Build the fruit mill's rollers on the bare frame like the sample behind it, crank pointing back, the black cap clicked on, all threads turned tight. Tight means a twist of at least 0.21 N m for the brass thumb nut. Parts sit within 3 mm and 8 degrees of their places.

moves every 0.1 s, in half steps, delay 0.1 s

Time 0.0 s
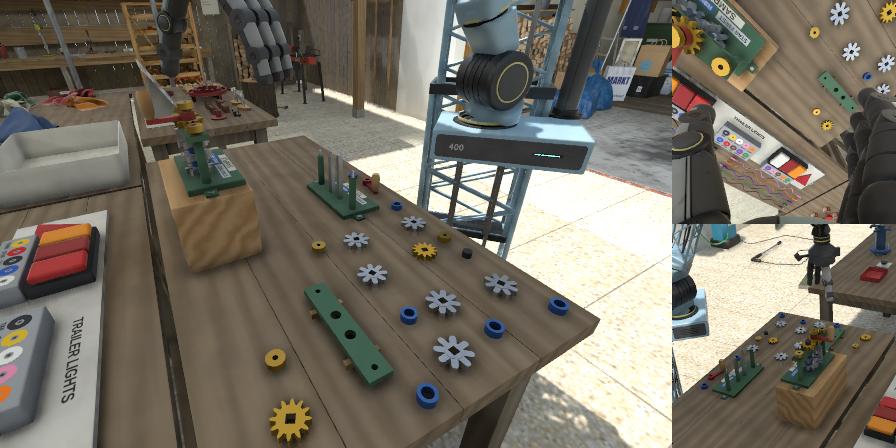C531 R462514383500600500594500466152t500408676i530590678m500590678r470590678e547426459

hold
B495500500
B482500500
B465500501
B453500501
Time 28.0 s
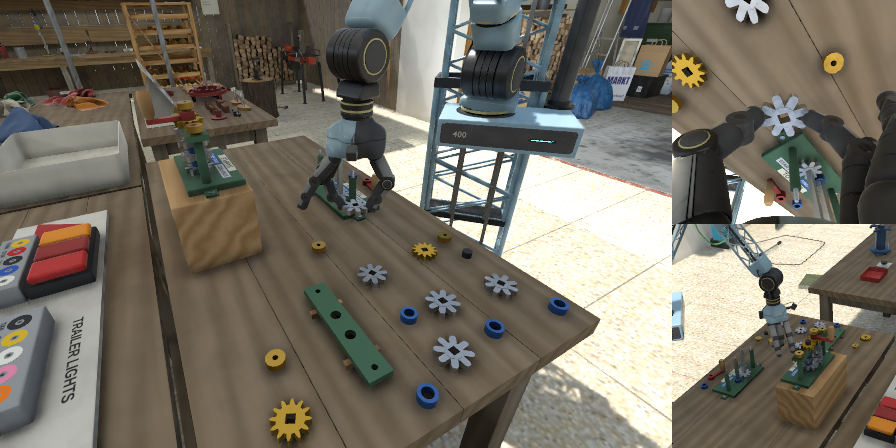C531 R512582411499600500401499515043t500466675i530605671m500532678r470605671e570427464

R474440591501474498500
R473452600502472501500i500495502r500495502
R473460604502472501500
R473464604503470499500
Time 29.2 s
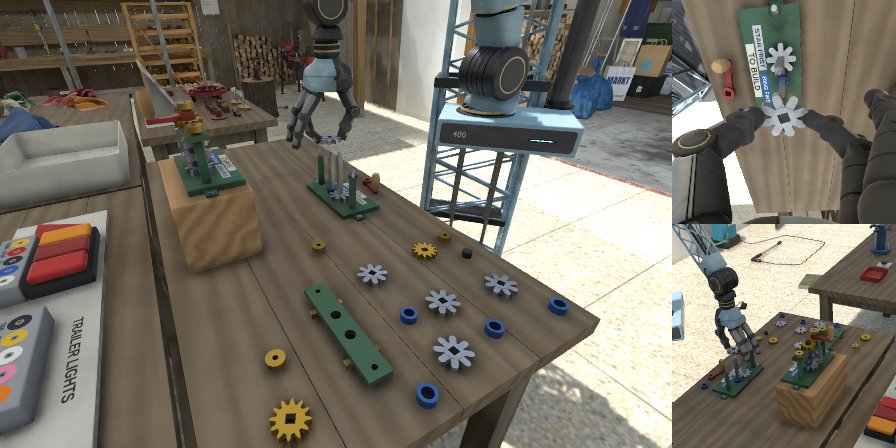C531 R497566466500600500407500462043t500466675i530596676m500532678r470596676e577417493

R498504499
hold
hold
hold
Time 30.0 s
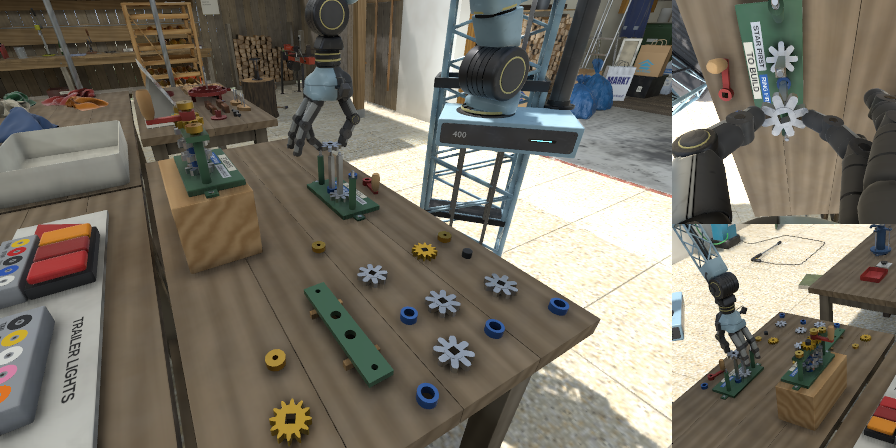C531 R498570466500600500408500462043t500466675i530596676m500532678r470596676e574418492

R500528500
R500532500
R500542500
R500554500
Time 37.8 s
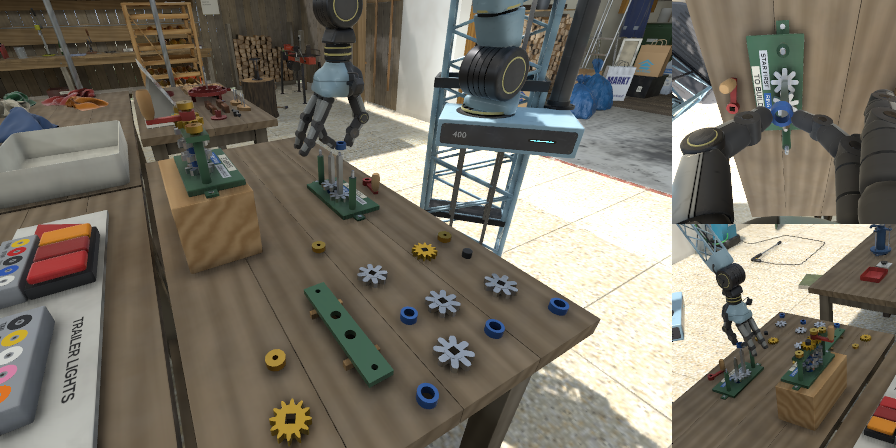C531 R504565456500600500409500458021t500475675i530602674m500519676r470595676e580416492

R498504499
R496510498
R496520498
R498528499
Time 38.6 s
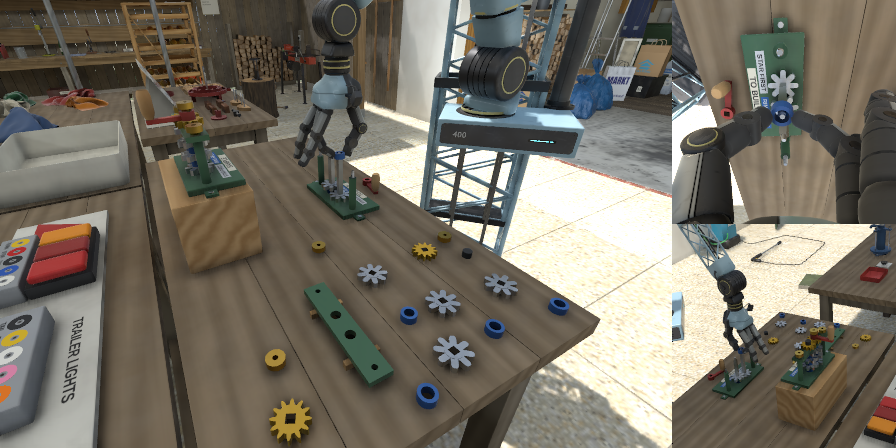C531 R503573456500600500409500458021t500475675i530602674m500519676r470595676e574418488

R502572501
R499574502
R499566502
R500554500
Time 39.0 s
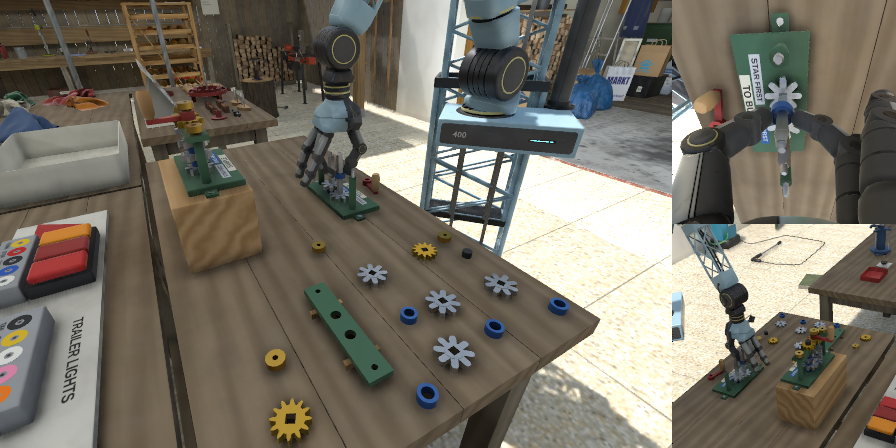C531 R503587456500600500409500458021t500475675i530602674m500519676r470595676e564423483

R502540501
R502530501
hold
R500504500
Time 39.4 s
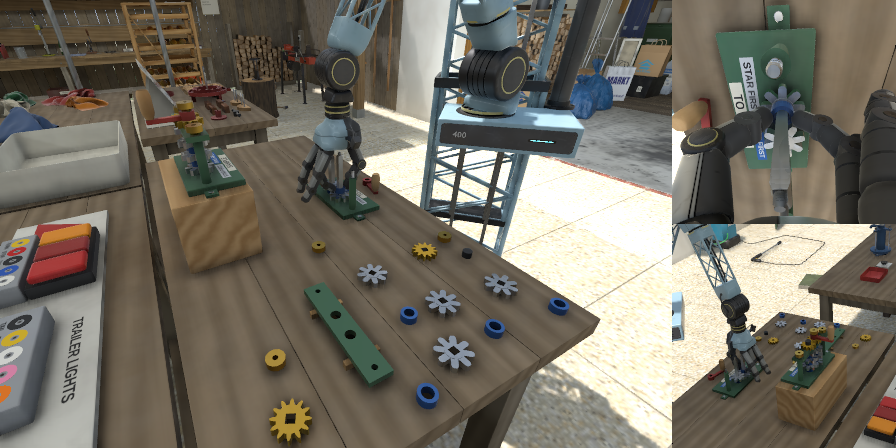C531 R503596456500600500409500458021t500475675i530602674m500519676r470595676e557427479

hold
hold
R500502500t500506498i500503498m500491497
Rt500501500i500501500m500499500
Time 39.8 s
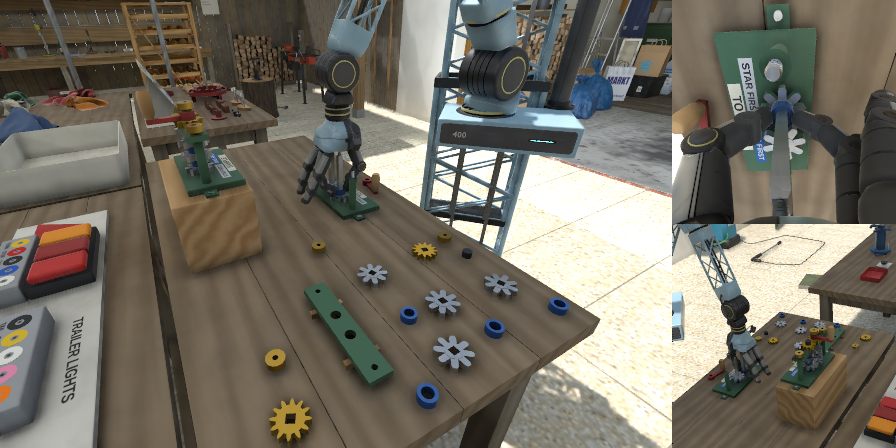C531 R503596456500600500409500458021t500475675i530602674m500519676r470595676e557427479

Rt500499500m500501500
R500494500i500501499e500498511
R500478500t500499500e514490517
R499454502t500499500m500501500r500502499e534480522
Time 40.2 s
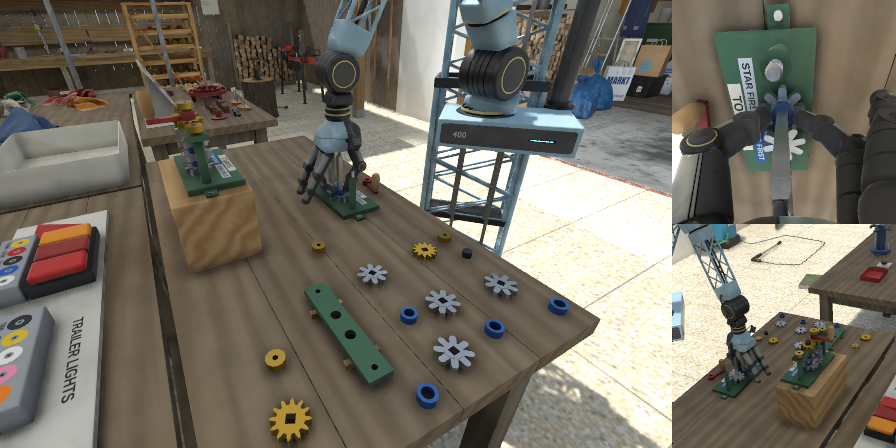C531 R503596456500600500409500458024t500473675i530602674m500521677r470595676e557427480

R501426498t500495500i500506497m500506500r500507497
R502408490500502500500t500490500i500514491m500513501r500517490
R506406472500506500500t500488500i500517488m500514501r500516490
R511416450501512498500t500488500i500514489m500513501r500516489
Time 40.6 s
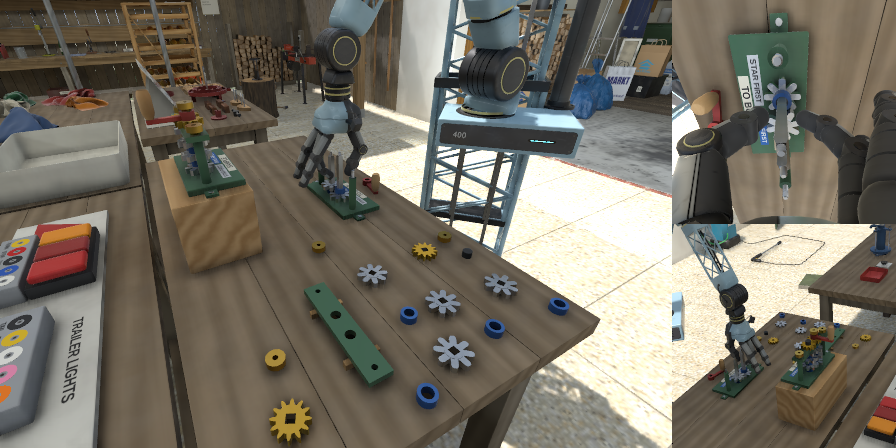C531 R503583455499600500409499459034t500469676i530608670m500527677r470603673e567422485

R515446423501518498500i500509492m500509501r500513490
R519478403501524498500i500505496r500510492
R521506395500526500500i500505496r500506495
R523522396500526500500i500505496r500504497
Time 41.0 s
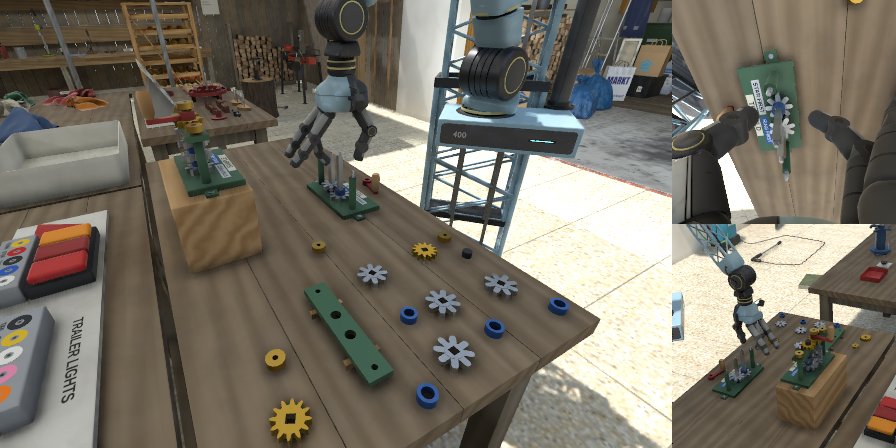C531 R506571441500600500405500470058t500458676i530618663m500540678r470621660e575419484

R522530398498524499500i500504496
R521530395498524499500i500503497
R520530397498524499500i500504497m500501500
R522530398499524502500
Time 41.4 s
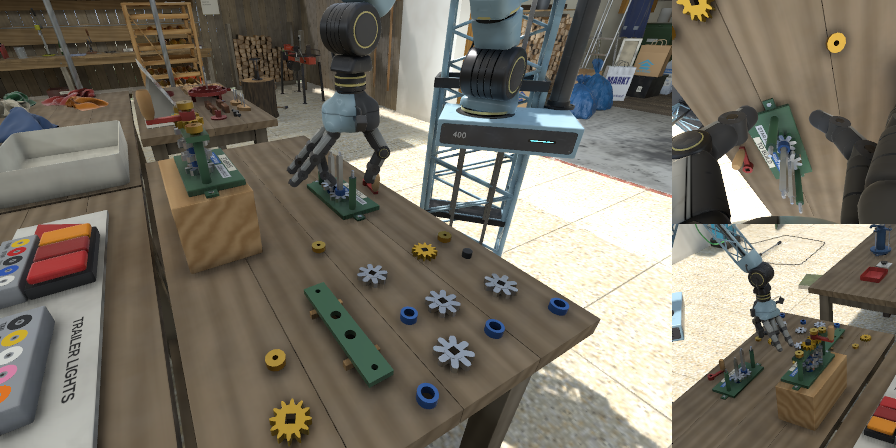C531 R510576419500600501401500488060t500457676i530621660m500540678r470625657e572424471

R521530400499524502500i500503497
R522530398497524501500i500501499
R519530399497524501500
R521532400498524499500
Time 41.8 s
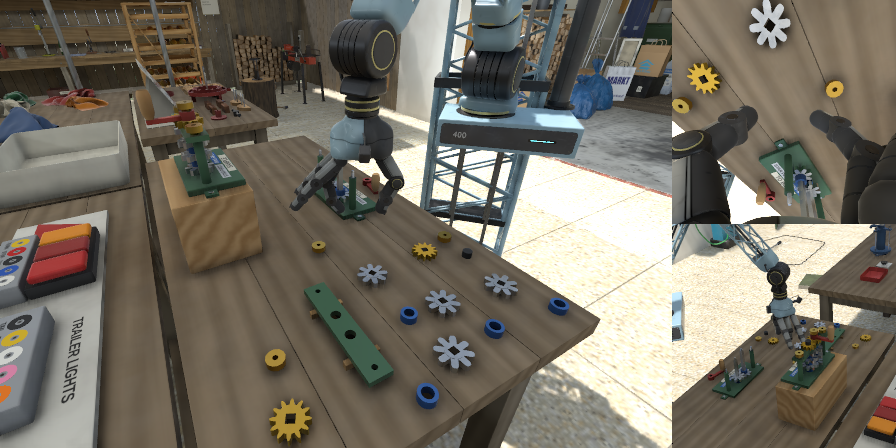C531 R515582398500600501400500506060t500457676i530625657m500541678r470625657e571430457

R520538406500522500500
R516546420499520502500
R510548449497512501500
R504544477497506501500
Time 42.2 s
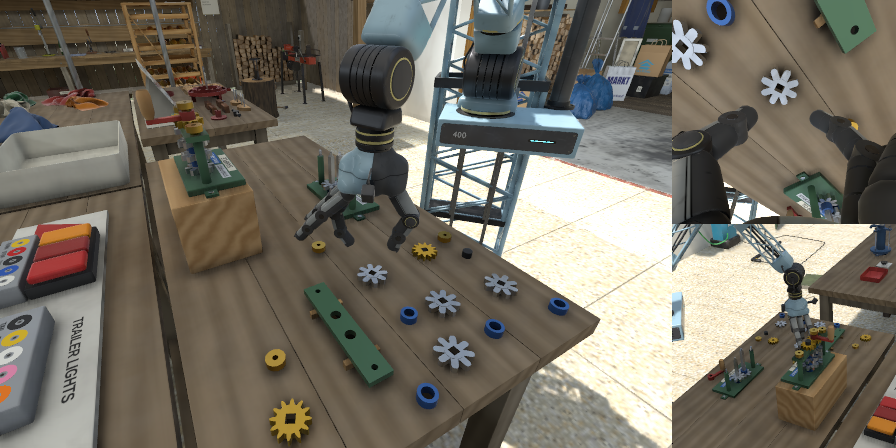C531 R519590379500600501402500522060t500457676i530625657m500541678r470625657e571439441

R500526496
hold
hold
hold
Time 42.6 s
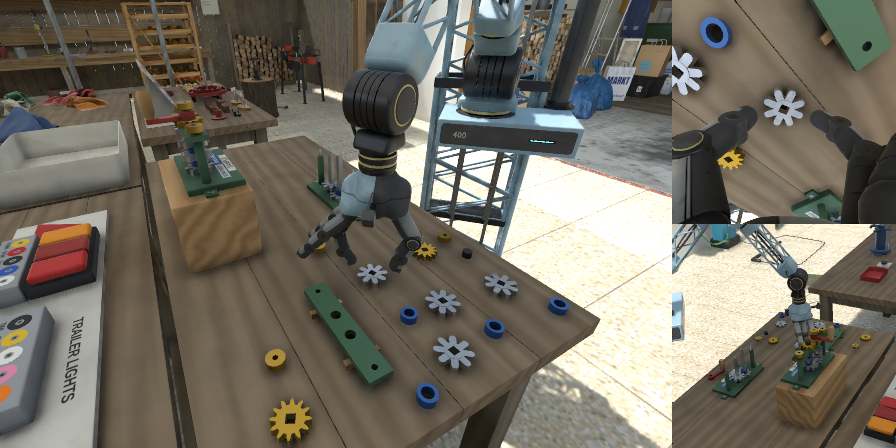C531 R520596376500600500403500525060t500457676i530625657m500541678r470625657e570442437

R500512504
R500524509
R500530509e483510494
R500528504
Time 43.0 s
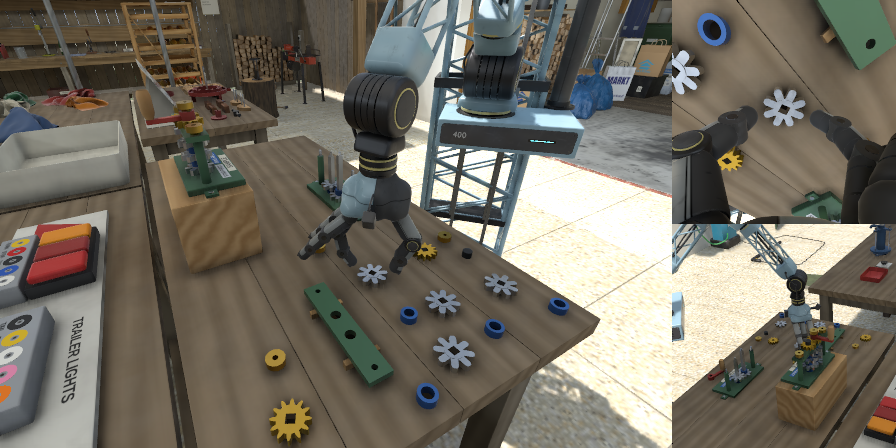C531 R520598377500600500403500525060t500457676i530625657m500541678r470625657e569443437

R499524502
R503522499
R500512500
hold
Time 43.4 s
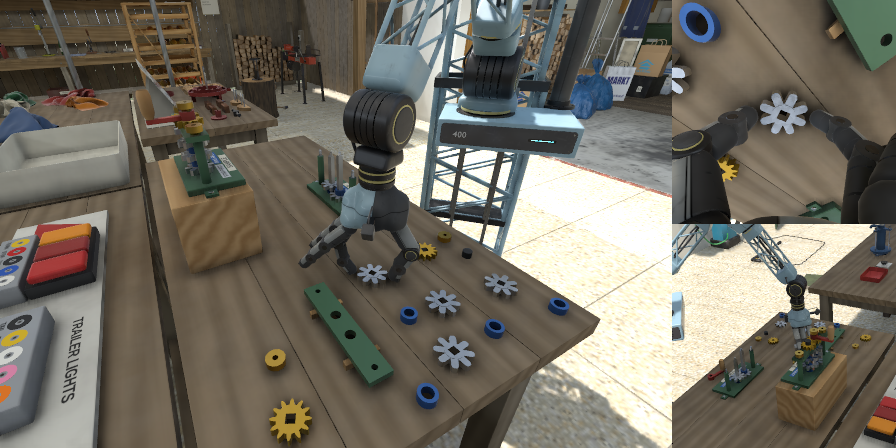C531 R520604377500600500403500525060t500457676i530625657m500541678r470625657e567445435

hold
Rt500503500m500497500
Rt500505500m500495500
hold
Rt500505500m500495500
Rt500505500m500495500
Rm500495500
Rt500505500m500495500
Rt500505500m500495500
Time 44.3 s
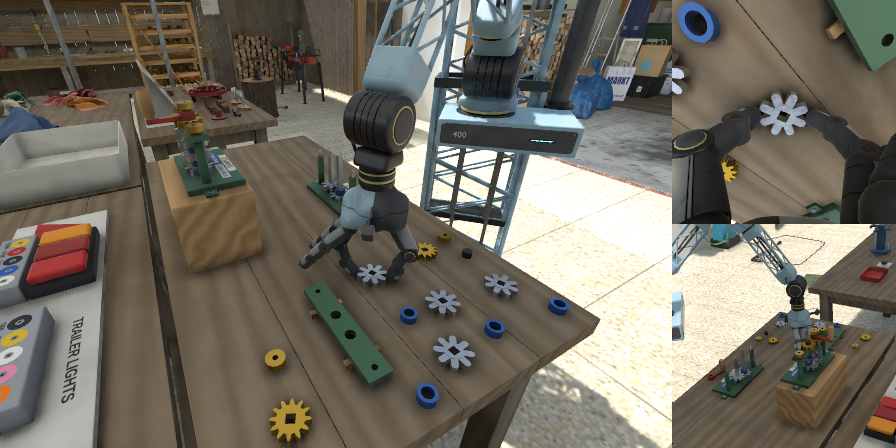C531 R520604377500600500403500525051t500461676i530625657m500536678r470625657e566445435

Rm500495500
Rt500503499i500499501m500495499
Rt500508498i500494505m500487497r500496503
Rt500513497i500493506m500479494r500492507
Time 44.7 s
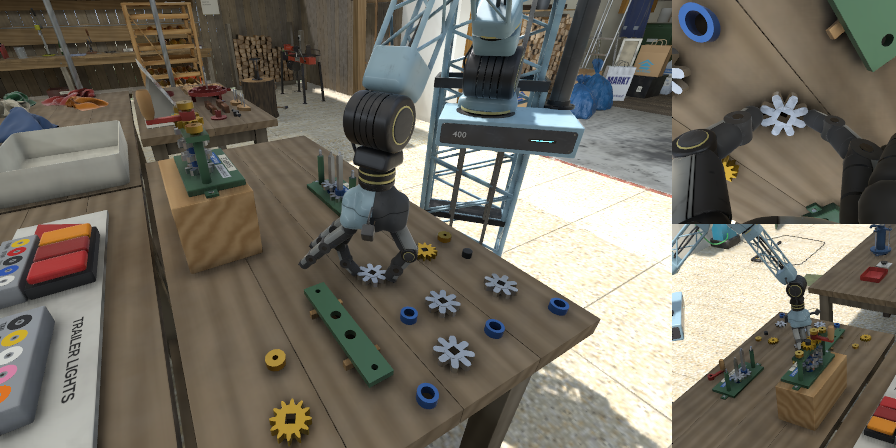C531 R520604377500600500403500525047t500463676i530625657m500533678r470625657e566445435

R500494500t500514497i500492506m500480494r500493506
R499472502t500516496i500492506m500480494r500492506
R498448514500494500500t500516496i500492506m500480494r500492506
R492432536500484500500i500492505r500492506
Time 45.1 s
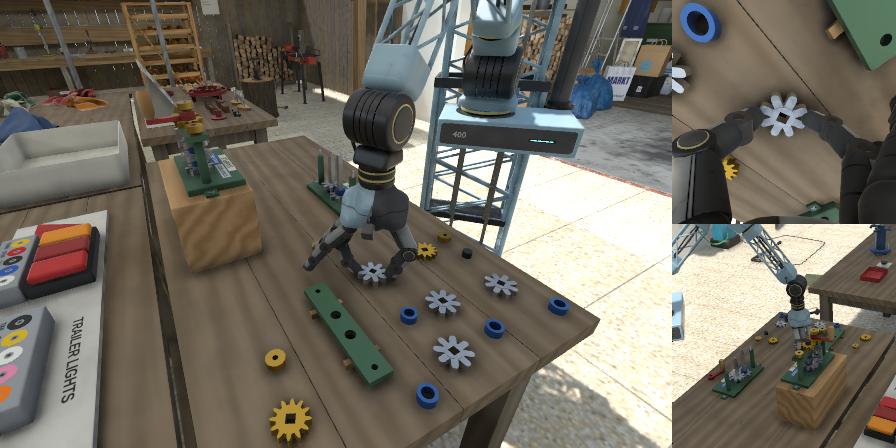C531 R520602377500600500403500525043t500465675i530615664m500531677r470616664e567444436

R487434562500474500500i500492505m500479494r500492505
R483446578500468500500i500492505
R484456585500464500500i500492505
R483460587503464499500i500492505r500495503
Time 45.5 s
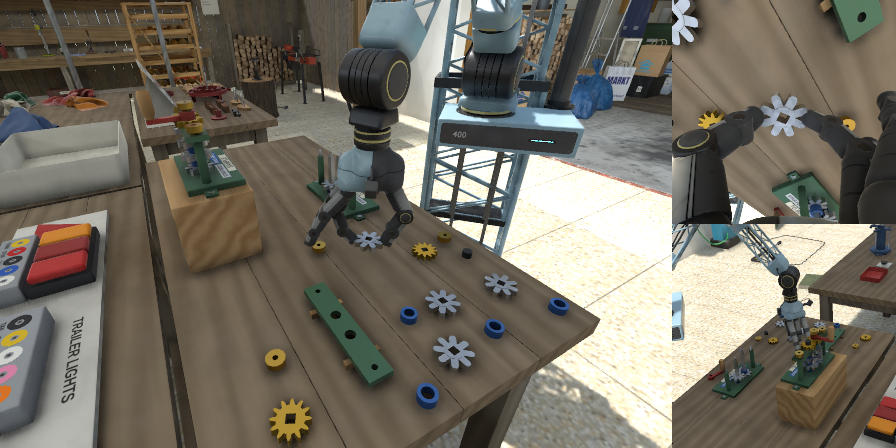C531 R518589388500600499400500509042t500465675i530606671m500531678r470606671e569435449

R483460587503464499500i500494503r500493504
R481460586501464498500
R483460587501464498500
R483460587500464500500i500497501
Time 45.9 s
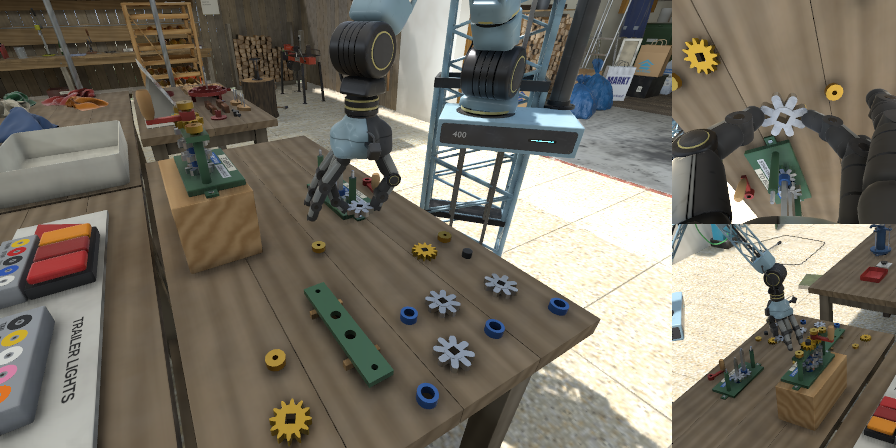C531 R514581406500600499402500482042t500465675i530597675m500531678r470600674e569427464

R483460587502464501500
R481460586503464499500
R481460586503464499500
R483460587501464498500
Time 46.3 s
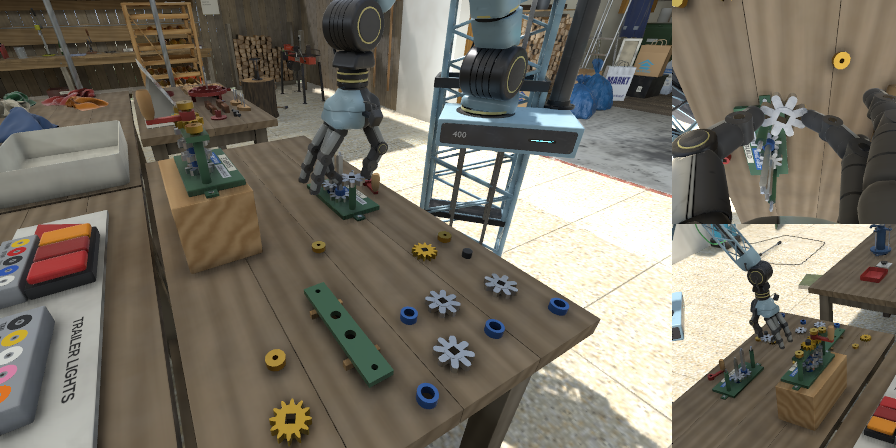C531 R510572424500600500410499457042t500465675i530595676m500531678r470599675e572421478

R483458587500464500500
R481458586500464500500
R484466585503466499500
R484476580503466499500
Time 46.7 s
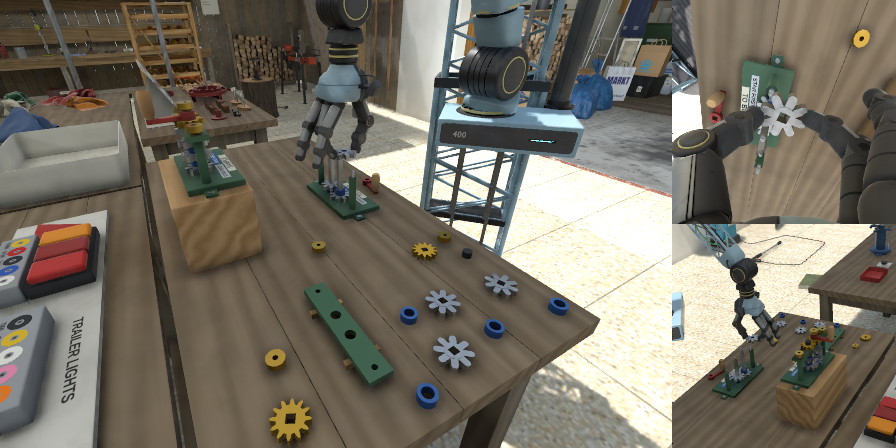C531 R506564442500600499424499435042t500465675i530595676m500531678r470599675e578417489

R486496564502472501500
R491520540500484500500
R497530516
R498518504502498501500
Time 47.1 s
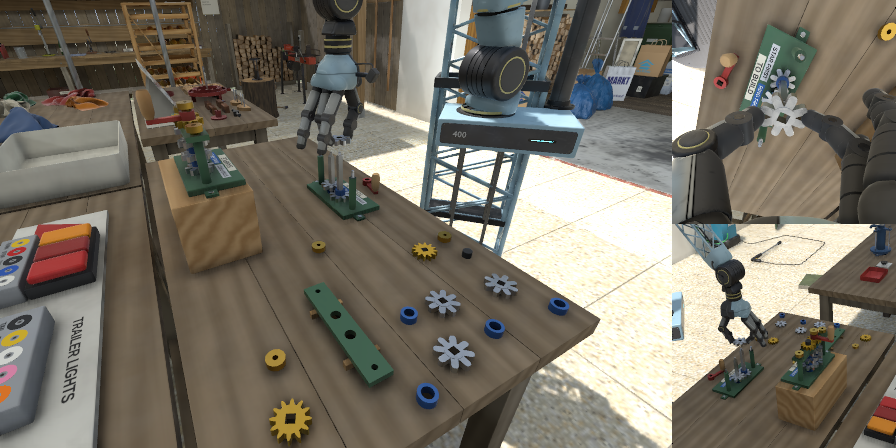C531 R504563455500600499438499422042t500465675i530595676m500531678r470599675e580416494

hold
R502498501
hold
R501504498
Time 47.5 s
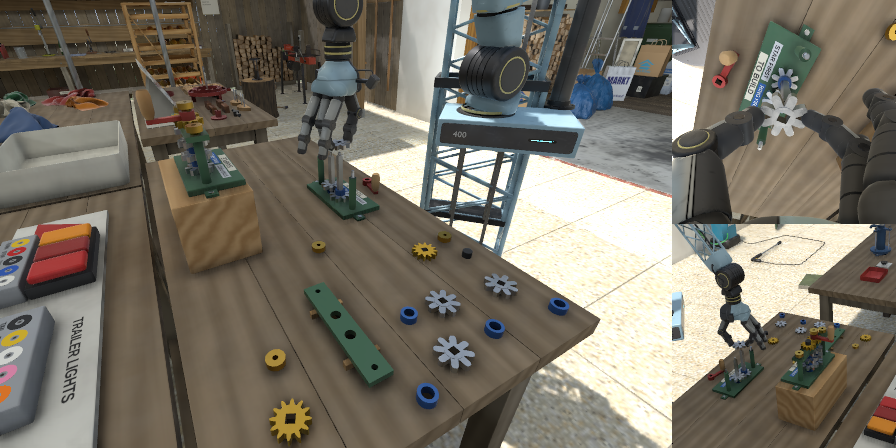C531 R503565456499600500439500421042t500465675i530595676m500531678r470599675e579416494

R502506496
R502514496500498500500
R501522498
R500528500
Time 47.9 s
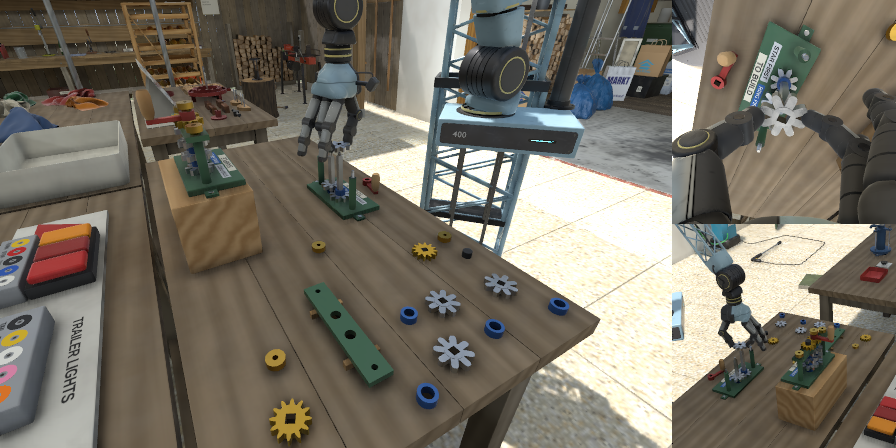C531 R503567455499600500439500421042t500465675i530595676m500531678r470599675e578417493

R500530500
R500536500
R500546500
R500558500
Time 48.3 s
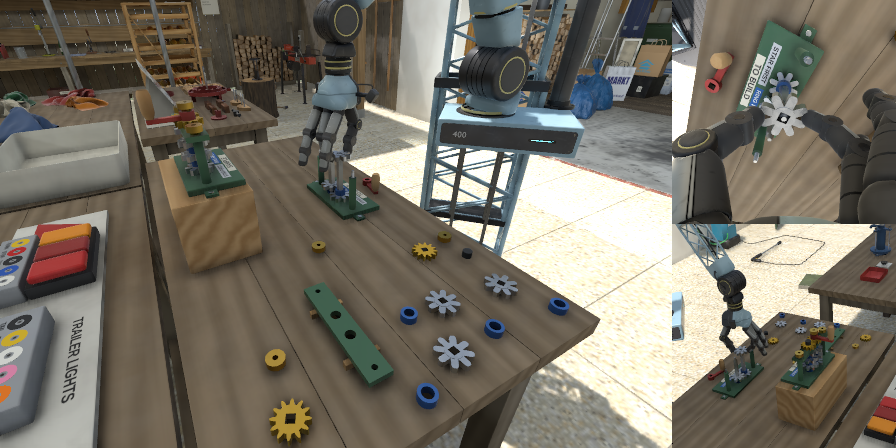C531 R504573455500600500439500421042t500465675i530595676m500531678r470599675e573418491

R500566500
R499562502
R501552503500500500500
R501540503
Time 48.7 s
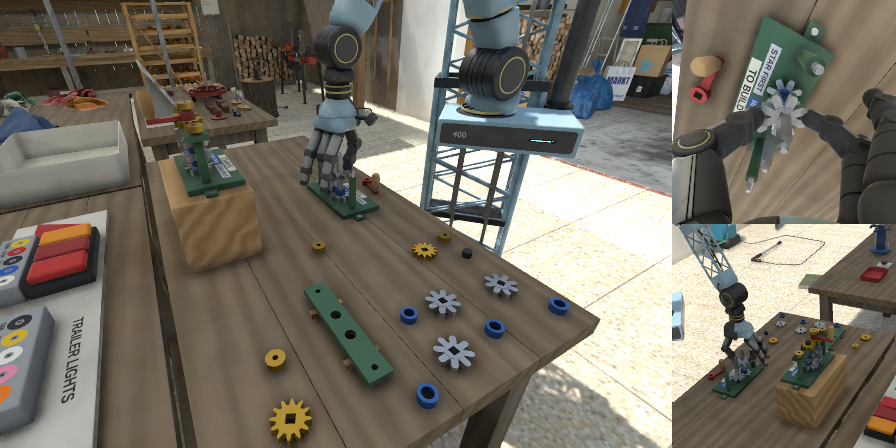C531 R503586455500600500439500421042t500466675i530595676m500531678r470599675e564422486

R500530500
R500518500
R499508502
hold
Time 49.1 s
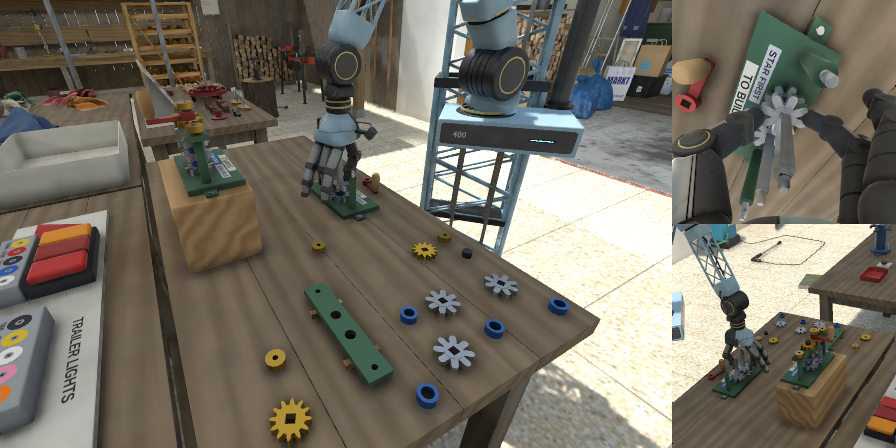C531 R504593455500600500439500421042t500466675i530595676m500531678r470599675e558425483

hold
hold
Rt500507498m500489497
R500500500t500499500m500499500
Rm500501500
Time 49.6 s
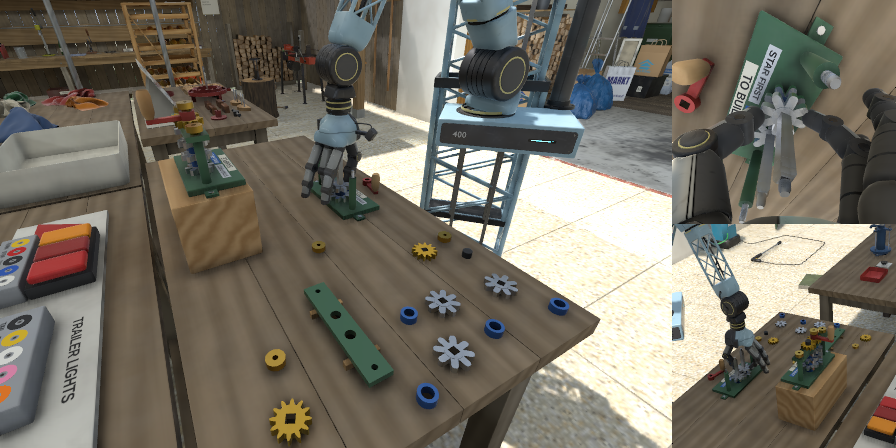C531 R504593455500600500439500421043t500465675i530595676m500532678r470599675e558425483

R500494500
R501476498t500499500
R505458489t500499500m500501500
R523460458500498500500t500495500i500504498m500505500r500503498
